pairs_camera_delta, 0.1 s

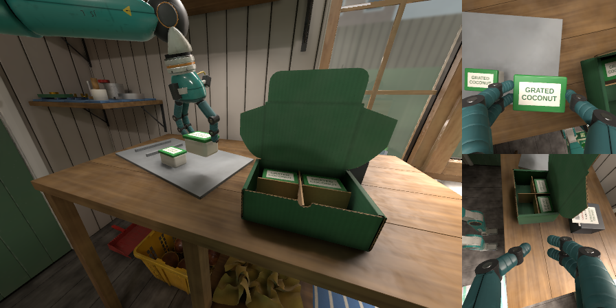R 352 -22 170, -42 62 66, 43 -51 75, 25, tips 0 -22 145, 12 21 147, -12 21 147. L -83 -54 412, 14 82 55, 82 22 -52, 79, tips 0 49 146, 12 -47 147, -12 -47 147. Base. Head 22 22. Camera 244, 0 -93 -37

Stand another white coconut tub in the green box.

R: position x=+0 y=+0 z=+0 grip=+1 thumb thumb_x=+0 thumb_y=+0 thumb_z=+0 index index_x=+0 index_y=+0 index_z=+0 middle middle_x=+0 middle_y=+0 middle_z=+0 | L: position x=+31 y=+9 z=-35 rotation rx=+0.0 ry=-2.4 rz=-1.0 grip=-15 thumb thumb_x=+0 thumb_y=-15 thumb_z=-1 index index_x=+0 index_y=+12 index_z=-1 middle middle_x=+0 middle_y=+12 middle_z=+0 | head pan=-0.1 tilt=+0.0
